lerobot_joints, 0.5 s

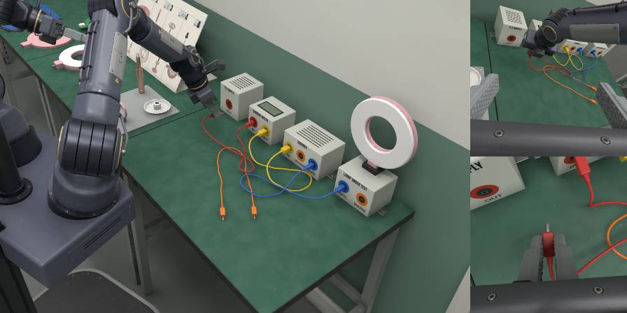R joints -40 71 -42 80 -1 29 56, 612 -111 80, 34 -25 -90, -56 -83 2, 12. L joints -4 -11 -18 138 68 41 84, 372 144 344, 58 -70 -41, -57 -72 40, 110. Torso joints 532. Base. Camera -419 -875 934, 65 43 -63, 57 -82 2
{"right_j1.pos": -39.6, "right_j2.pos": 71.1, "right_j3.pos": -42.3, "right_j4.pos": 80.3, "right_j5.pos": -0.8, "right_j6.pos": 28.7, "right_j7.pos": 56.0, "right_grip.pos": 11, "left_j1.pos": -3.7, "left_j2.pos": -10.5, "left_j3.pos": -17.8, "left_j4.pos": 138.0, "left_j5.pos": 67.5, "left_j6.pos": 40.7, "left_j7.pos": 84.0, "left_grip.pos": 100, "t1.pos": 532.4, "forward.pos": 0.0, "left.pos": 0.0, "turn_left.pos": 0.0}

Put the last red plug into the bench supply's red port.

{"right_j1.pos": -29.1, "right_j2.pos": 76.7, "right_j3.pos": -33.2, "right_j4.pos": 62.2, "right_j5.pos": -4.7, "right_j6.pos": 30.7, "right_j7.pos": 41.3, "right_grip.pos": 0, "left_j1.pos": -3.7, "left_j2.pos": -10.6, "left_j3.pos": -17.8, "left_j4.pos": 138.0, "left_j5.pos": 67.5, "left_j6.pos": 40.7, "left_j7.pos": 84.0, "left_grip.pos": 100, "t1.pos": 532.5, "forward.pos": 0.1, "left.pos": 0.0, "turn_left.pos": 0.0}
